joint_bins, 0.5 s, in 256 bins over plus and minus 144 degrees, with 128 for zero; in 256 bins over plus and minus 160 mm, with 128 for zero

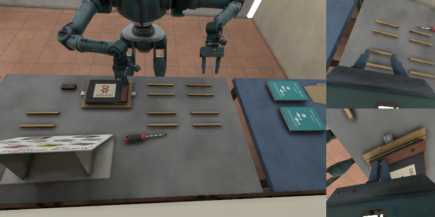R joints 71 25 -71 96 74 -103 167, 461 -85 917, 0 -1 -100, 98 -18 0, 8. L joints 83 91 -84 131 56 -57 -129, 453 365 999, 70 1 -71, 1 -100 -1, 60. Torso joints 379. Base. Camera 1033 54 1583, -51 8 -85, 4 100 7

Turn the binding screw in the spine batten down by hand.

131 129 124 129 131 131 74 53 128 128 128 128 128 128 128 139 128 128 128 128
